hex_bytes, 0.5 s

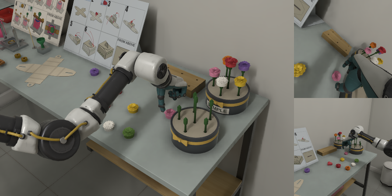R 38 664 834, 0 100 -1, 59 0 80, 37, tips 15 11 125, 15 83 126, 6 44 74, -10 40 66, -22 39 59. Base. Camera 725, -3 61 79, 100 5 0

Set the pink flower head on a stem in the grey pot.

7E381F9247FF80E806AC87FF8398008007D7800800800800800800800800800800800800800
